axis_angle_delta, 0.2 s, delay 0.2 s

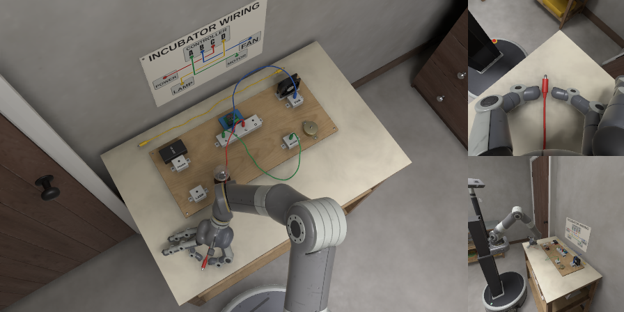R 426 20 9, -27 56 -78, 81 57 13, 18, tips 0 -22 157, 30 124 157, 0 20 160, -30 125 157. Base. Camera 225 46 1453, 28 -20 -94, -60 -80 0

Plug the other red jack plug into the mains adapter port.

position: 0.1 0.0 -0.2; rotation: 0.59 -0.76 0.28 0.4; gripper: 0.7; thumb: 0.0 0.4 0.1; index: 0.0 0.0 0.0; middle: 0.0 -0.8 0.0; ring: 0.0 0.0 0.0
base: 0.0 0.0 0.0
